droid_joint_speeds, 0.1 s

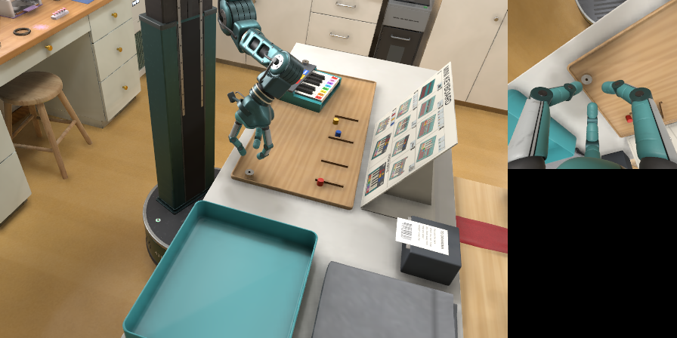R joints 20 8 85 -38 -100 -78, 371 -175 870, 4 0 -100, 59 81 3, 36, tips 0 -27 153, 23 13 152, -22 13 152. Torso joints 827. Base. Camera 932 -874 1575, -47 59 -65, 74 66 7

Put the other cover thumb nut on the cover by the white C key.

[-0.02, 0.21, -0.64, -0.06, 0.25, 0.10, 0.76, 0.000, 0.000, 0.000, 0.000, 0.000, 0.000, 0.000, 0.000, 0.000, 0.000, 0.000, 0.000, 0.00]
